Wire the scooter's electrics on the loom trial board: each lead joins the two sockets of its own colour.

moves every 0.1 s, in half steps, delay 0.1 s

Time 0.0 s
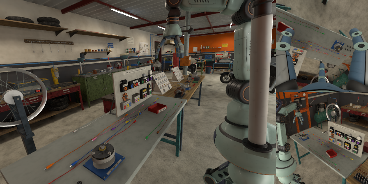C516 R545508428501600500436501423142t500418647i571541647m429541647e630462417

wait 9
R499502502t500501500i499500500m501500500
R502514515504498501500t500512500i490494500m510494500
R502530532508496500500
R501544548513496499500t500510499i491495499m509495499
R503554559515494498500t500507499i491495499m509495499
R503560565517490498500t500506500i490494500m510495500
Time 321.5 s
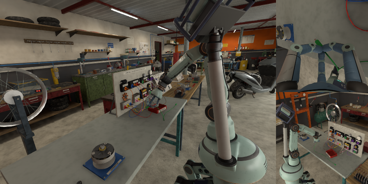C516 R518599480442580483574560531001t500493631i509503633m492503633e604499440

R517462592503534503500
R517464592503532503500
R516464593501532504500
R516464593501532504500
R515464595503532505500
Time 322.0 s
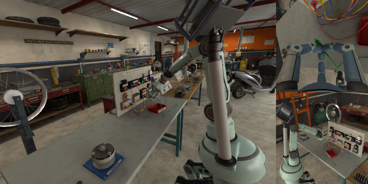C516 R522589507437578502578562508001t500493631i509503633m492503633e603499440

R515466595503530505500
R515468595501528504500
R515470595500526506500
R515470595500526506500
R515474595500526506500
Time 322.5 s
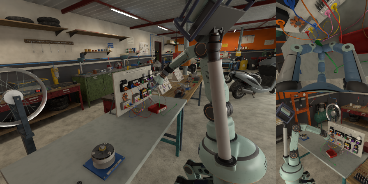C516 R526580534436575519574566488001t500493631i509503633m492503633e600501448

R515476597500526506500
R515482597500524506500
R514486599500524508500
R510492600498522508500
R502498600498520508500
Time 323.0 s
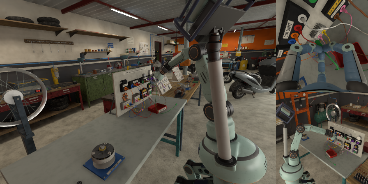C516 R530575562438571532565570471001t500493631i509503633m492503633e596506462

R481504592498516506500
R466506580501512504500
R457508559501508502500
R459506535501504502500
R473504515
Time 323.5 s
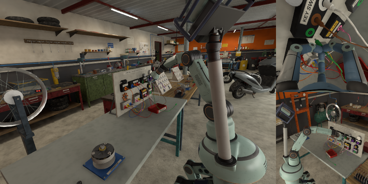C516 R522577581439570537560572464001t500493631i509503633m492503633e591516477

hold
hold
hold
hold
hold
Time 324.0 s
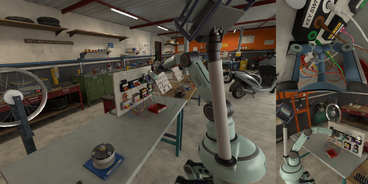C516 R521577581439569538559572464001t500493631i509503633m492503633e590516478

hold
hold
hold
hold
hold
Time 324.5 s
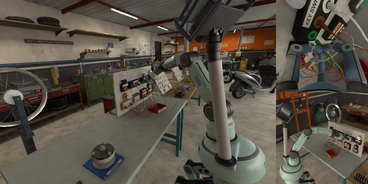C516 R521577581439569538559572464001t500493631i509503633m492503633e590516478

hold
hold
hold
hold
hold
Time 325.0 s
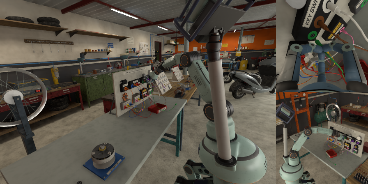C516 R521577581439569538559572464001t500493631i509503633m492503633e590516478

R497500503501498502500
R496500507
R495500511501498502500
R491500510501498502500
R490500508501498502500
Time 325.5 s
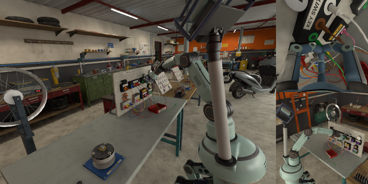C516 R519577583437568537558574466001t500493631i509503633m492503633e590517479

R490500506
R490500506
R490498506
R490498506
R488500507
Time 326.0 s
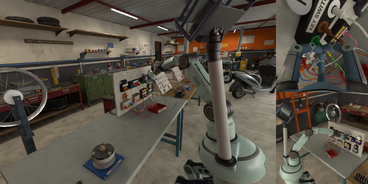C516 R517577584436567537558574466001t500494631i509504633m492504633e589519481

R485502508
R483502508i487494490
R483502508
R483500510m513493490
R482500512
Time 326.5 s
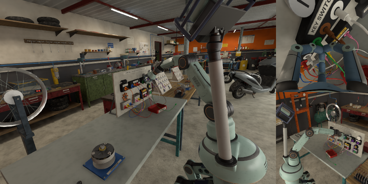C516 R515577585436567537558574466001t500495630i508506633m491505633e588521483

R480500513t500504497
R475502514i488491491
R472502517
R470502519
R495506503500500500500
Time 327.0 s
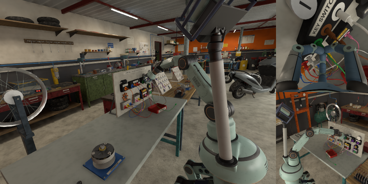C516 R515576586436568537559574466003t500498629i508510632m490509632e587522484

R495506503
hold
R490502506
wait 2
R498502499
R505502495
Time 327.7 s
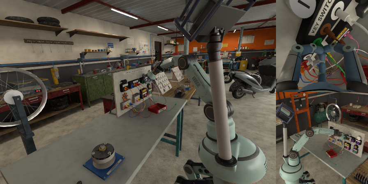C516 R515577585436568537559574466001t500495630i508506633m491505633e588520482

hold
R503500497
hold
hold
R500500500
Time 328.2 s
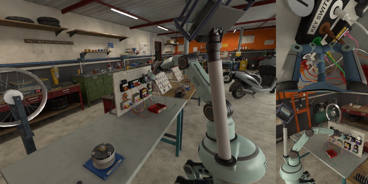C516 R516577585436568537559574466000t500494631i508504633m491503634e588520482

Rt500501498i492497493m509497492
R501498498t500493501i501502497m499502497
R505496497t500488502i507505499m493506498
R515488490t500489503i508506500m492507500
R528486483499502502500t500493501
R546490475497510503500m497502501
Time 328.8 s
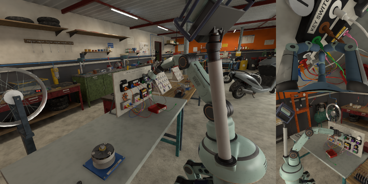C516 R518576584436567537558574466018t500482633i515508632m485509632e590517479

R564500470494516507500t500499500
R569516467493524511500
R564534472491532510500
R556546476492534508500
R553550479492534508500
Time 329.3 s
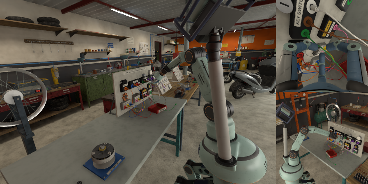C516 R536581575441565548541576449022t500481633i517510633m484510633e596508467

R553552481492536506500
R549552480493536504500
R546550482491536502500
R549550480492536500500
R548546482494536498500
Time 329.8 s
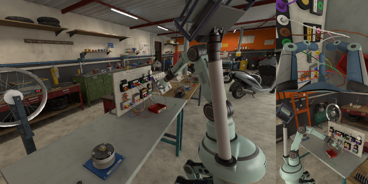C516 R551595571457566561517573434023t500481633i517510633m484510633e597505461

R546542482495536496500
R542534482495532496500
R537528485495526496500
R532524488495522496500
R526520488495518496500
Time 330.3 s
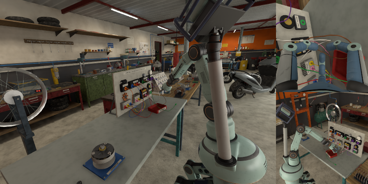C516 R561603567475570567501569428023t500481633i517510633m484510633e597505459

R519514491497516497500
R516510494499514496500
R516508496499512498500
R516510496499510498500
R519510493499514498500
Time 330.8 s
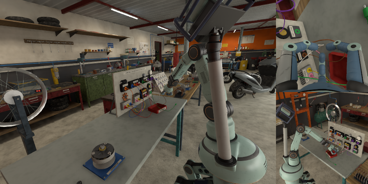C516 R567606565487572568493568427023t500481633i517510633m484510633e596505459

R530514488497522497500
R542518484493530494500
R546520483492534492500
R548522482491536494500
R548524484491536494500
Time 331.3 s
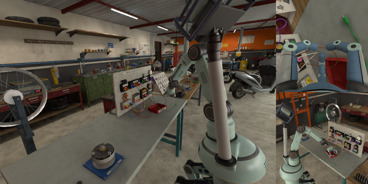C516 R578610562507575565478565427023t500481633i517510633m484510633e596505459

R547530488489536493500
R544542491489534493500
R539554494491528494500
R525556501495518496500
R513550506496508499500
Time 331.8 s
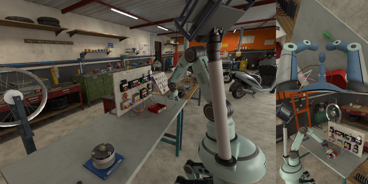C516 R590621559529579554461561431023t500481633i517510633m484510633e592510468

R505530504
hold
hold
hold
R505514512
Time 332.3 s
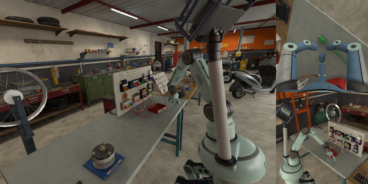C516 R591627559531580552459560431023t500481633i517510633m484510633e591512471

R511526522500502500500
R512532524
R511530522
R507528512
R503524505
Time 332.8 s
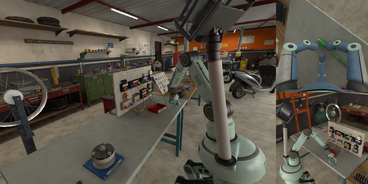C516 R594634564531580552459560432023t500481633i517510633m484510633e590517478

R500516500
R500512500
hold
R500504500
Ri500501501
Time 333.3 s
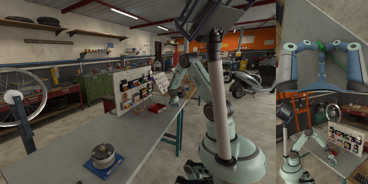C516 R594637564531580551459560432022t500481633i516508632m483509633e589518480

hold
Rt500505500i496499501m504498500
hold
R499504502t500505500i495499500m505498500
R499504502t500504500i495499500m505498500
R499504502t500504500i495499500m505498500
R500506500t500505500i495499500m505498500
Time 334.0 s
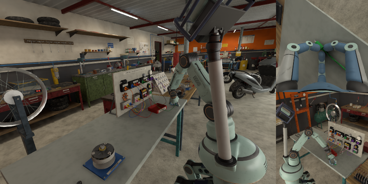C516 R594637564531580552459560431009t500487633i512505632m489506633e589518480

R500506500500502500500t500499500i495499500m505498500
Rt500501499i498500499m502499499
Rt500504497i495498496m505498496
Ri495499496
hold
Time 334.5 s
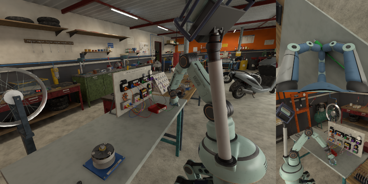C516 R594637564531580551458560432005t500488632i510504633m491504633e589518480

R501500502
R501496502
R499486502t500501500i494498495m506497495
R498476499t500501500i493498495m507497494
R501468498t500503499i493497495m507497495
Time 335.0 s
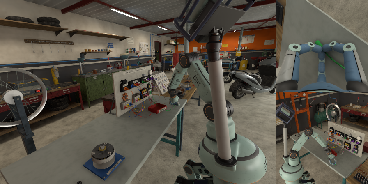C516 R594635564531580551458560432003t500491630i509504632m491503632e590517479

R500464500i493498496
R500476500t500503499i492497495m508497495
hold
hold
hold
hold
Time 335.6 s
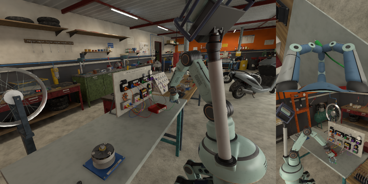C516 R594630564531580551458560432002t500492630i509504632m491503632e591515476

hold
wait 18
R499476504500496500500
R496456507502490501500
R490458514502480501500
R485470525502472499500
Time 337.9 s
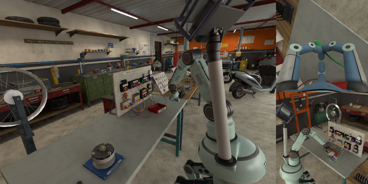C516 R593623566527580554464561429002t500493630i509504632m491503632e593512472

R483478533504466499500
R480484534504464499500
R481490532504464499500
R481492532507464498500
R480492534507462498500
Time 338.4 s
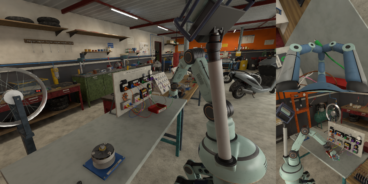C516 R587619575508577564489564424002t500493630i509504632m491503632e595511472

R480494536505462497500
R482496535505464497500
R480498534505464497500t500503499i491497495m509496494
R480496536507464498500
R480496536506464500500
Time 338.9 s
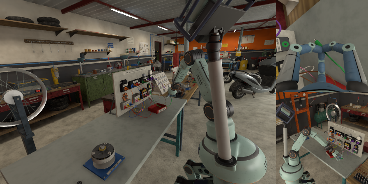C516 R581618584487574566517568428001t500493630i509503632m491503633e597514478

R480496536509464498500t500504498i490496493m510496493
R480498536509464498500m511496493
R477498537509464498500
R475498537509466498500t500505497i489495492m512495491
R473498538509464498500t500503498i491496494m510496493
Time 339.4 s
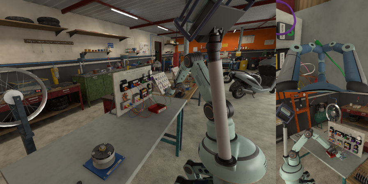C516 R573618595464569563542572445001t500493631i509504633m491503633e599520486

R473500538509466498500
R468502541509466496500t500504498i490496493
R461502545509464496500
R451500551511464497500m511495492
R443502557511468497500t500505497i489495492m512495491
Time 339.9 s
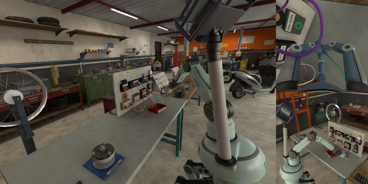C516 R563618606448566555558574466001t500493631i509504633m491503633e600530498

R433504556509476498500i488494491m513494490
R430504551506486500500
R437504543506494500500
R452504532
R474500518
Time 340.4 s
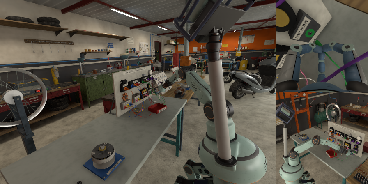C516 R546620618443564551563574478001t500493631i509503633m491503633e595545507

hold
hold
R500500500
hold
hold
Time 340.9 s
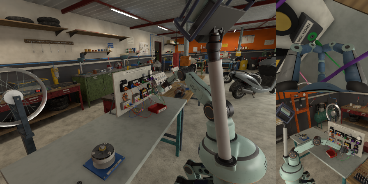C516 R545620619442563552563575478001t500493631i509503633m491503633e595546507

hold
hold
R502500501
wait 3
R496500499
R491500502497498497500
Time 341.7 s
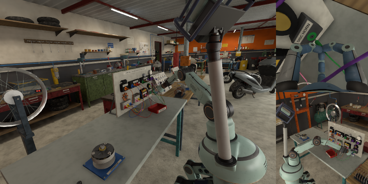C516 R545620619442563552563575478001t500493631i509503633m491503633e595546507

R489498503495500495500
R490498506496500493500
R490498506497500495500
R490500506
R490500506
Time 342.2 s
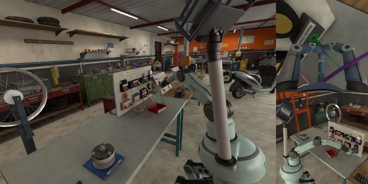C516 R542619620445567549566571476001t500493631i509503633m491503633e593549508

R490500506
R490500506
R490498506
R488500507
R485502508
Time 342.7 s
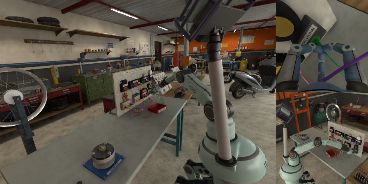C516 R541619622445568549566571476001t500494630i509504633m492504633e593551509

R483502508
R481500509
R480500511
R483500510
R480502513
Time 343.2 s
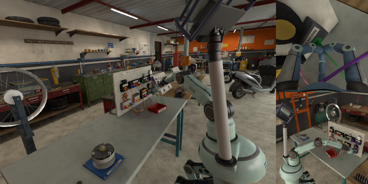C516 R539619623445568549566571476001t500495630i509506633m491506633e592554510

R475502514
R473502515
R471502517i488491492
R498504501t500502499m514490492
Rt500501500i490491494m513490494
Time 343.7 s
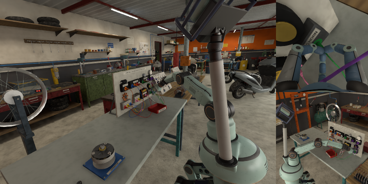C516 R539619623445567549566571476001t500496629i509507632m491507632e592554510

R493504504501500498500i489492492m513492492
Rt500503498m513492491
Ri488492491
hold
R496502501
R503502497
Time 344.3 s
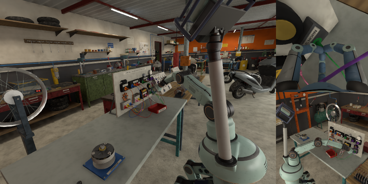C516 R539619623446568549566571476001t500495630i509506633m491506633e592553510

R506502493
R505502495
hold
hold
hold
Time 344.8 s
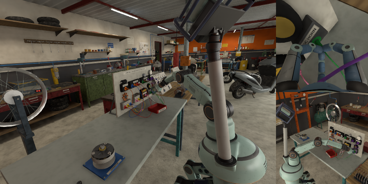C516 R540619622446568549566571476001t500494631i509504633m491503633e592551509

hold
R502500501t500503498i490496492m510496492
Rt500492501i501502497m499502497
R502498499t500480503i514509499m486510499
R507496496t500476502i519512500m482513500
R515494490t500483501i517510501m483511501
R525494484i509506501m491505501
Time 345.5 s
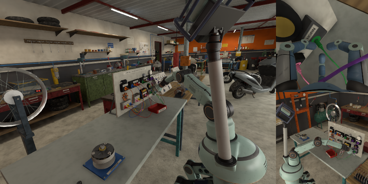C516 R542619621446568550566571476041t500470633i524513632m476514632e593550509

R538488473498498499500
R552482460m499500500
R565478453
R572478447498500499500
R577478444
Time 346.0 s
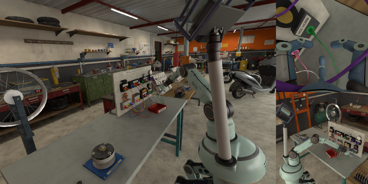C516 R559613609445568549566571476047t500468633i527516633m473515633e599535501

R579478445
R579480445
R579480445
R572482449501500498500
R567484452
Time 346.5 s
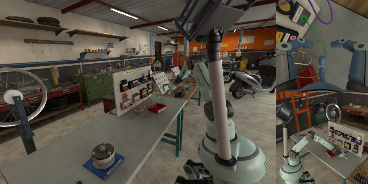C516 R578608595446568549567571476047t500468633i528516633m473515633e606521489

R552488462500500500500
R541492472
R523496485
hold
hold
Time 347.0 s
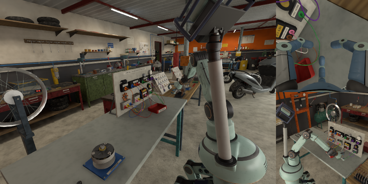C516 R587606589445568550566571476048t500468633i528516633m473515633e609517485

hold
hold
hold
hold
hold
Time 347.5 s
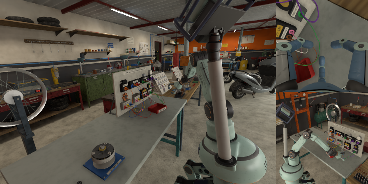C516 R587606589445568549566571476048t500468633i528516633m473515633e609517485

hold
hold
hold
hold
hold
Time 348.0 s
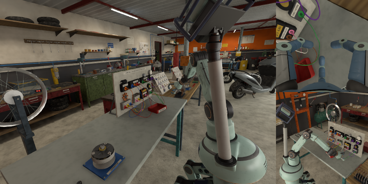C516 R587606589446568549566571476048t500468633i528516633m473515633e609517485

hold
hold
hold
hold
hold
hold
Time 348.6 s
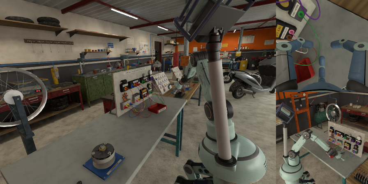C516 R587606589446568549566571476048t500468633i528516633m473515633e609517485

hold
hold
hold
hold
hold
